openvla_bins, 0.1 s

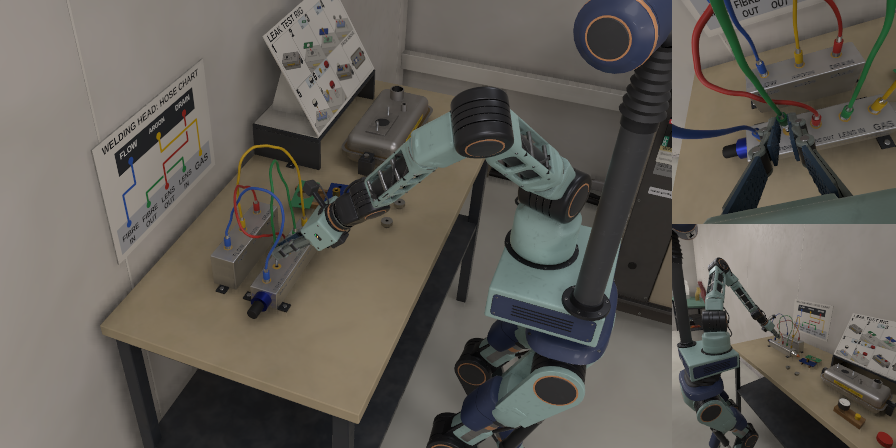R -117 54 1670, -65 37 66, 39 -59 71, 13. Base. Camera 1204, 0 -78 -63

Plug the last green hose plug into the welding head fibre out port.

128 132 131 128 128 128 0 128 128 128
